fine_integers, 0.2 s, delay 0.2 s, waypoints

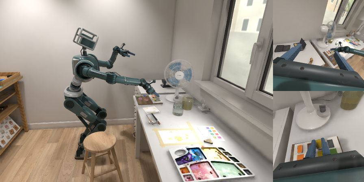R 714 -321 57, 76 2 -65, 3 -100 0, 19. L 513 133 364, 79 -57 -24, -58 -81 0, 110. Base. Camera 274 -1849 675, 14 93 -34, 99 -14 2
71384,-32148,5744,-28408,-380,-13112,1874,51347,13317,36426,21116,-6804,16462,11000,0,0,0

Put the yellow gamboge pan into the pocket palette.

71452,-32203,4538,-28417,-376,-13185,874,51309,13270,36462,21064,-6757,16304,11000,-54,4,-1
